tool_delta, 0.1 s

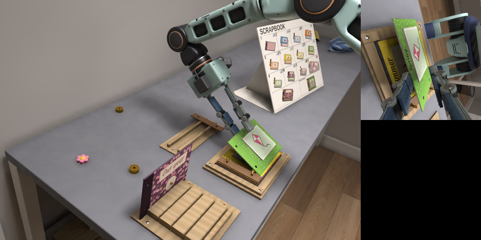R 207 427 680, 61 65 -45, 53 -76 -38, 31. Camera 519, 6 53 85, 99 -11 0

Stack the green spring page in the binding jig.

R501479508500500500505
